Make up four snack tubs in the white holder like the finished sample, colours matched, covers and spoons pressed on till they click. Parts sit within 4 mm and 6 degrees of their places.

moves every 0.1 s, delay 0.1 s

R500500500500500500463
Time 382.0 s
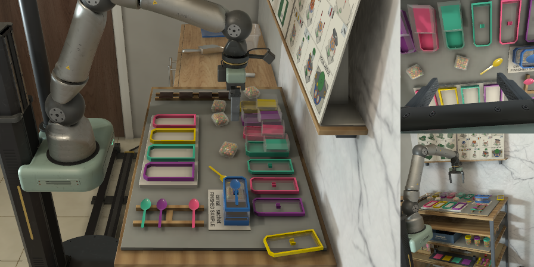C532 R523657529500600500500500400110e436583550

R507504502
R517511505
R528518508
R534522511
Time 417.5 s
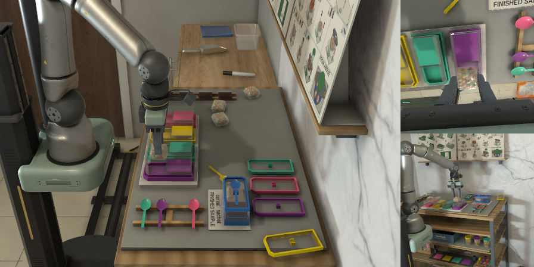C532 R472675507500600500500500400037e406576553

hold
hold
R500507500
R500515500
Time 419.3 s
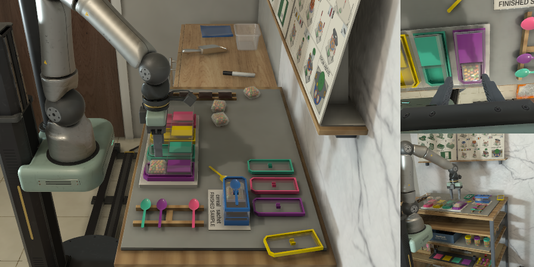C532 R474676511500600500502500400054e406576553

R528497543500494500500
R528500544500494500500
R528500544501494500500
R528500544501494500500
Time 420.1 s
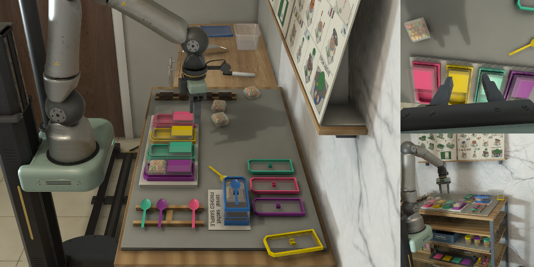C532 R498674549499600499520500402054e415577556

R528500544500494499500
R528501544500494499500
R527504543500494500500
R526510540501494500500
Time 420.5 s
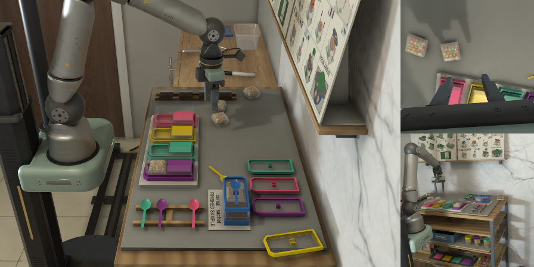C532 R510674569500600499529500404054e426579558

R517519527
R508525513500498499500
R503517503500499499500
hold
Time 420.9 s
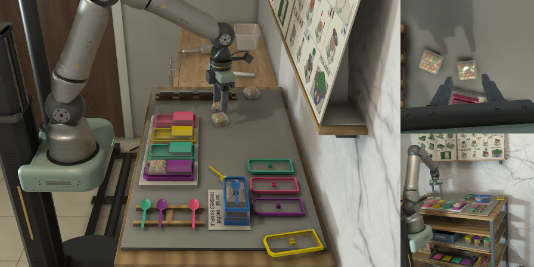C532 R516683579500600500534500406054e437583561

hold
R500500500
R500502500
R499509500
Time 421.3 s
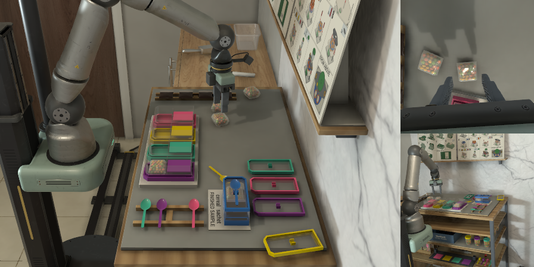C532 R516683579500600500534500406054e438584561

R499516500
R500519500
R500516500
R500509500
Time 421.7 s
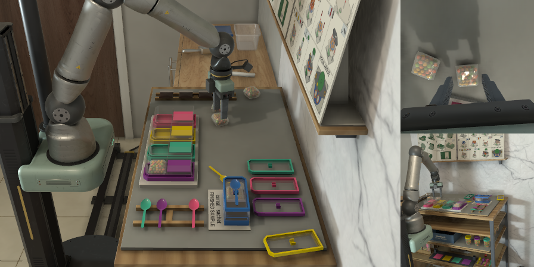C532 R516690579500600500534500406054e440585561

hold
hold
R500500500500500500497
R500500500500500500496
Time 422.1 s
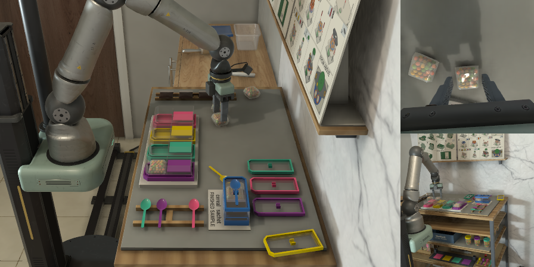C532 R516691579500600500534500406054e441585561

R500500500500500500497
hold
R500500500500500500497
hold
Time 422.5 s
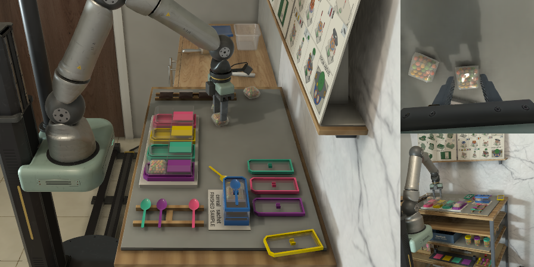C532 R516691579500600500534500406045e441585561

R500500500500500500497
hold
R500500500500500500497
hold
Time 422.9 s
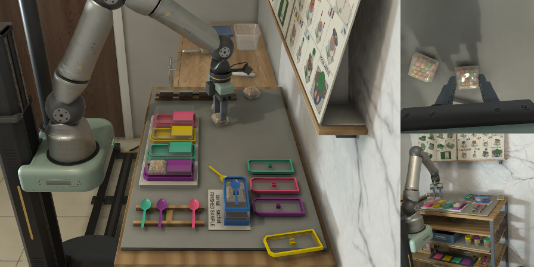C532 R516691579500600500534500406039e441585561

R500500500500500500497
hold
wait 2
R500485500
R499469499500500500497
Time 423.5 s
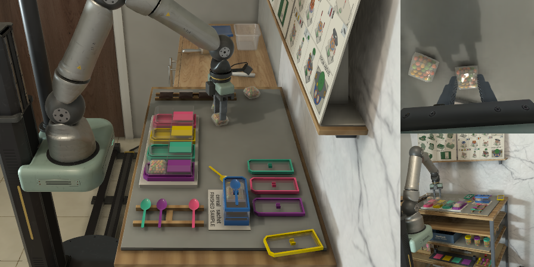C532 R516691579500600500534500406037e441585561

R493461493500502500508
R487463485500503500500
R477476475500505500500
R469491467500507501500
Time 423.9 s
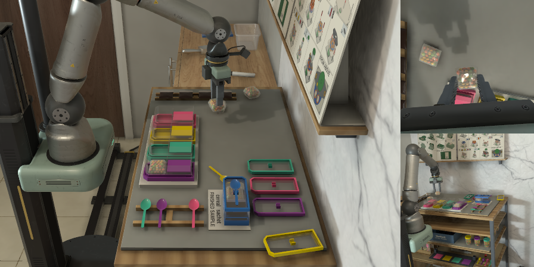C532 R512675574501600500531500405037e432581560

R466499464500507501500
R466500463500507500500
R466500463500508500500
R466500463500508501500
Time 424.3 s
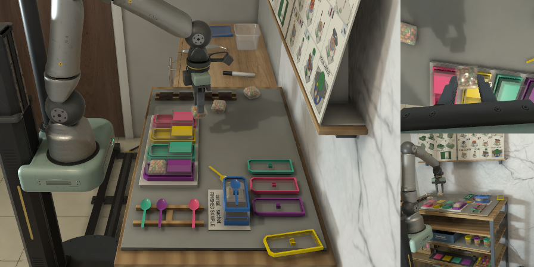C532 R497674558501600500520500402037e417577558

R466500464499508501500
R466500464499507500500
R466500463500507500500
R467500464500507500500
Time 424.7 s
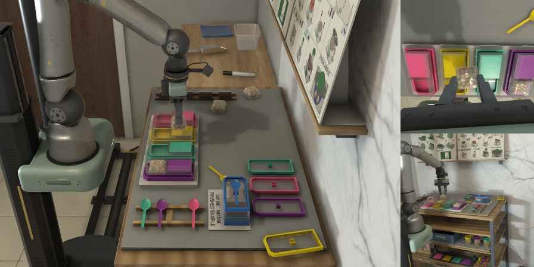C532 R483674542501600500508500400037e404575557

R472502470500506501500
R479504478499505501500
R489503488
R496501496500501500500
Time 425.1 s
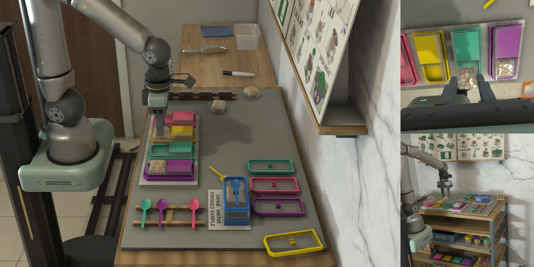C532 R472675530500600500500500400037e397575558

hold
hold
R500507500
R500515500
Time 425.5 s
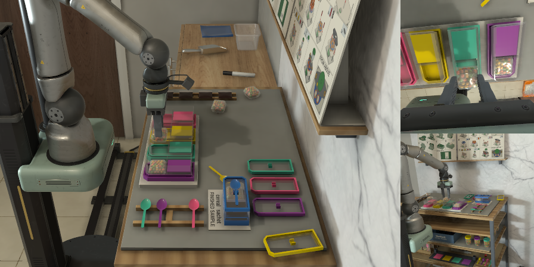C532 R471676529500600500499500400037e396575558

R501518500
R500516500
R500509500
R500502500500500500517
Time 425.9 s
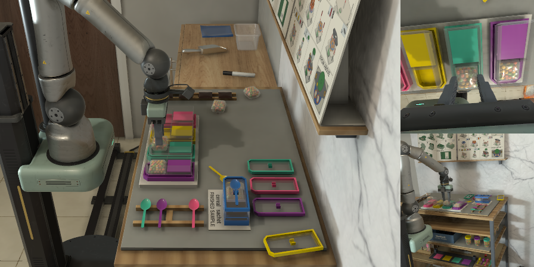C532 R471683529500600500500500400037e400575557

hold
hold
hold
hold
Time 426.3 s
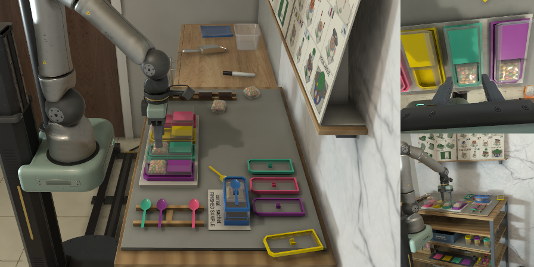C532 R471683529500600500500500400054e400575557

hold
hold
R503486505
R507473512500501500500
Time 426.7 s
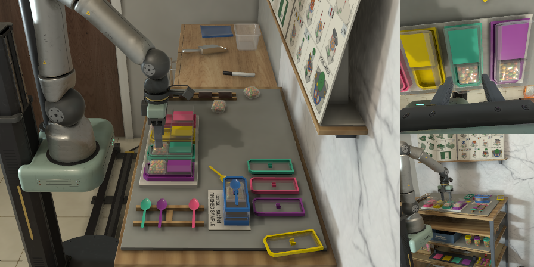C532 R472682530500600500499500400054e400575557

R516477525500502500500
R524490537500503500500
R528497543500503500500
R528499544500503500500
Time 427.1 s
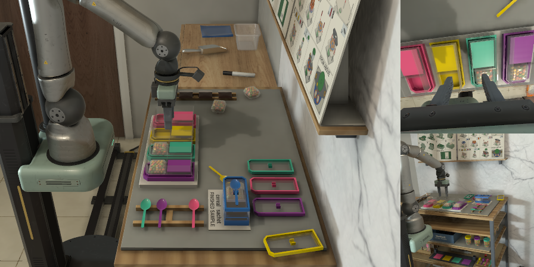C532 R479674542500600500496500400054e399575558

R528500544500503500500
R528500543501503500500
R528500543501503499500
R529501544500503499500
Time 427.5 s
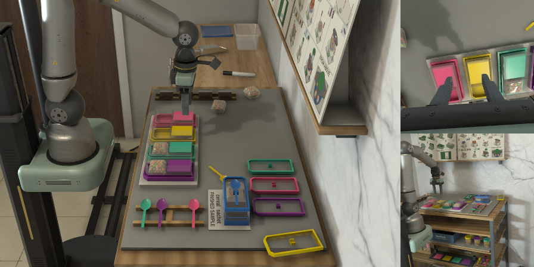C532 R492674562500600500491500400054e409576558

R528500544500503500500
R528500543501503500500
R528500543501503500500
R528501544500503499500
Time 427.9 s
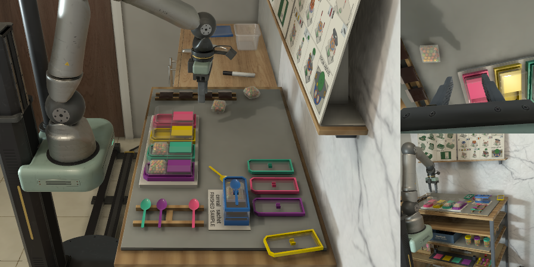C532 R504674581500600500487500401054e422578560

R527505542500503499500
R524510539500503500500
R517519526
R509525513
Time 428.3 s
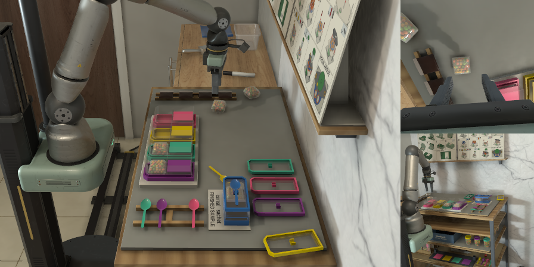C532 R515677599499600499482499402054e436583566

R503516504501500499500
hold
R499500499
hold
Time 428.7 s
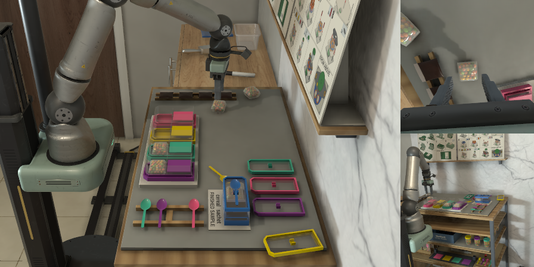C532 R516683601500600500482500402054e441586567

R500501500
R500508499
R500517499
R501519499
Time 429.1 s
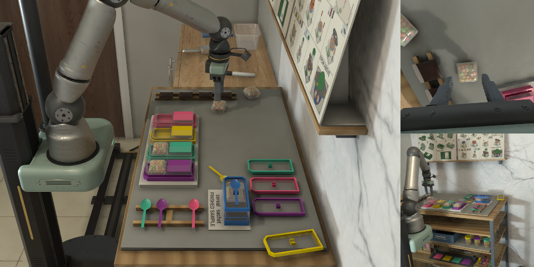C532 R516686600500600500482500402054e442586567

R500516500
R500510500
hold
hold
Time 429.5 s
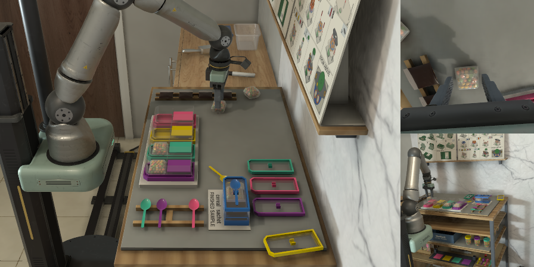C532 R516691600500600500482500402054e444587568

R500500500500500500497
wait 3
R500500500500500500496
hold
R500500500500500500497
hold
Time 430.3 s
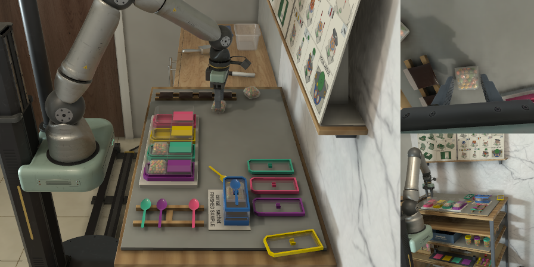C532 R516691600500600500482500402050e445588568

R500500500500500500497
hold
R500500500500500500497
hold
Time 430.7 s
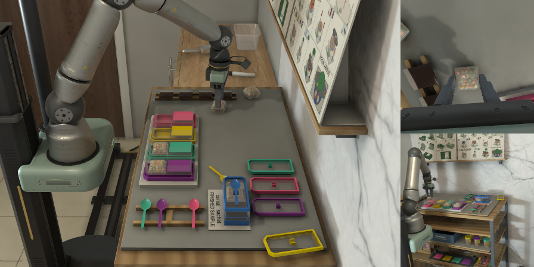C532 R516691600500600500482500402044e445588568

R500500500500500500497
hold
R500500500500500500497
hold
hold
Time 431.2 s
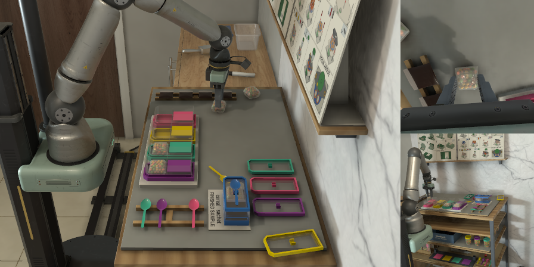C532 R516691600500600500482500402038e445588568

R500484500
R499469499
R493461493500499500500
R487463486
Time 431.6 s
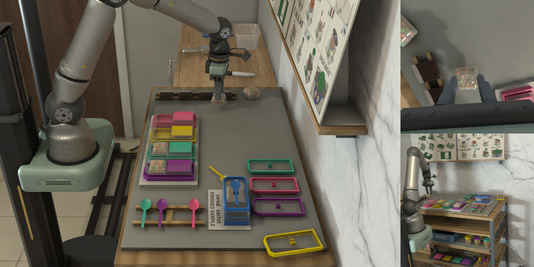C532 R515683600500600500482500402038e442586567

R477476476500498500500
R470491468500496500500
R466498464500496500500
R466500464500496501500
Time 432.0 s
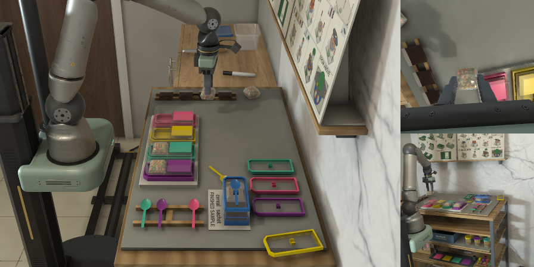C532 R505674588501600500486500401038e428580563

R466501464500496501500
R466500463499496500500
R466499463499496500500
R467500464500497501500
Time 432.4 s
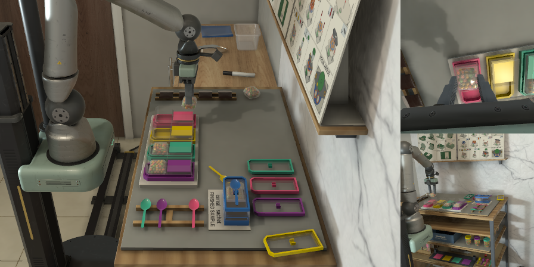C532 R490674572501600500493500400038e411576560

R467500464500497501500
R467500465499496500500
R472503471499497500500
R480505478500498501500
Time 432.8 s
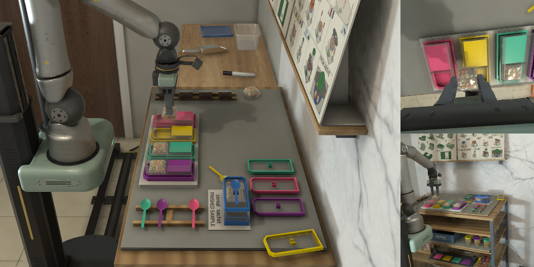C532 R476674556501600500498500400038e396575559

R490503488
hold
R500500500
hold
R500501500
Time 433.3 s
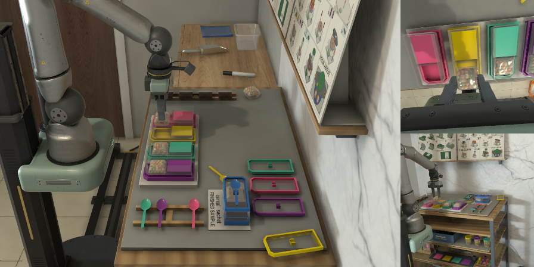C532 R472675552500600500499500400038e392576559

R500508500
R500515500
R500517500
R500515500
